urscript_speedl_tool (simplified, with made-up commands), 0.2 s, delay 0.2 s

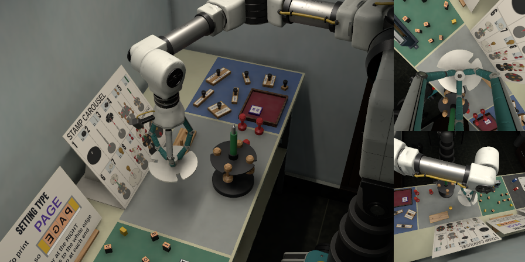R -104 961 878, -1 100 0, 0 0 100, 21, tips 0 -16 198, 16 9 199, -14 8 199. Base. Camera 1140, -3 70 71, 100 4 0

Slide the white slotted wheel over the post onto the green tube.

speedl(in_tool([-0.187, 0.011, -0.158, 0.02, 0.02, -0.92]), a=5)
rq_move(247)
set_thumb([0.000, 0.000, 0.000])
set_index([0.000, 0.000, 0.000])
set_middle([0.000, 0.000, 0.000])
set_base([0.000, 0.000, 0.00])
